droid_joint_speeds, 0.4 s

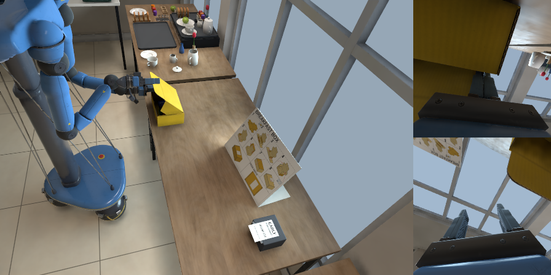R joints -32 -13 139 -46 -50 1, 500 -102 1105, 100 -3 -5, 0 82 -57, 66. L joints -26 -16 105 -78 -29 83, 528 116 890, 99 4 -12, -5 100 -5, 6. Torso joints 658. Base. Camera 354 -1295 1971, 25 64 -73, 96 -27 9

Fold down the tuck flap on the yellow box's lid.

[-0.05, 0.90, -0.36, 0.61, -1.18, -1.76, 0.30, 0.00, 0.00, 0.00, 0.00, 0.00, 0.00, 1.00, 0.000, 0.000, 0.000, 0.000]
